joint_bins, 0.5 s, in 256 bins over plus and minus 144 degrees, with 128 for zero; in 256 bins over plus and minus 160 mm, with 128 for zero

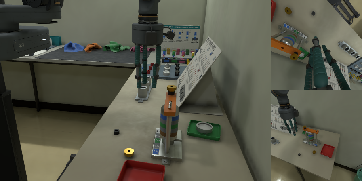R joints -25 26 38 110 -10 37 91, 560 56 170, 0 0 -100, -98 21 0, 44. Torso joints 864. Base. Camera 658 -694 429, -17 92 -36, 98 18 1

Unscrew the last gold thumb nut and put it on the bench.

132 127 133 106 122 148 150 87 128 128 128 128
